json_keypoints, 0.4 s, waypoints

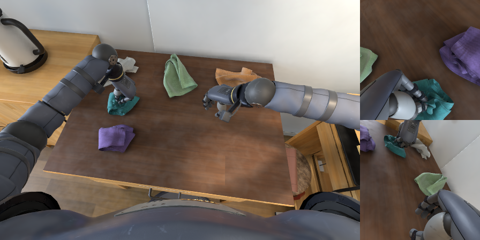R 450 -121 902, 0 0 -100, 75 67 0, 30, tips 15 25 125, 21 69 126, 4 69 126, -12 70 122, -27 72 109. L 530 250 849, 7 53 -84, 12 83 54, 0, tips 14 -38 125, 21 -50 126, 3 -51 126, -13 -47 122, -28 -49 109. Base. Head 0 62. Camera 115 0 1456, 47 0 -88, 0 -100 0
{"right": {"points": [450.0, -120.6, 1022.3, 430.9, -137.2, 902.4, 468.1, -104.0, 902.2], "thumb": [15.2, 24.5, 124.5], "index": [21.1, 69.4, 125.9], "middle": [4.0, 69.4, 125.7], "ring": [-12.3, 69.9, 121.6], "little": [-27.5, 71.5, 109.1]}, "left": {"points": [520.8, 185.4, 949.6, 530.7, 257.9, 853.9, 528.4, 241.2, 843.1], "thumb": [13.8, -38.4, 125.3], "index": [21.4, -50.5, 125.7], "middle": [3.4, -50.9, 125.8], "ring": [-13.0, -47.5, 122.1], "little": [-27.9, -48.8, 109.4]}, "base": [0.0, 0.0, 0.000], "head": [0.000, 1.082]}

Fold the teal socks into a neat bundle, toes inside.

{"right": {"points": [449.6, -120.3, 1022.0, 430.6, -136.9, 902.1, 467.7, -103.8, 901.9], "thumb": [15.4, 24.5, 124.5], "index": [21.0, 69.5, 125.9], "middle": [4.0, 69.5, 125.7], "ring": [-12.3, 70.0, 121.6], "little": [-27.5, 71.7, 109.1]}, "left": {"points": [520.7, 183.5, 945.6, 530.7, 255.9, 849.9, 528.4, 239.2, 839.1], "thumb": [19.2, -75.9, 106.7], "index": [18.8, -30.0, 116.5], "middle": [4.7, -41.2, 120.7], "little": [-27.8, -48.7, 109.4]}}
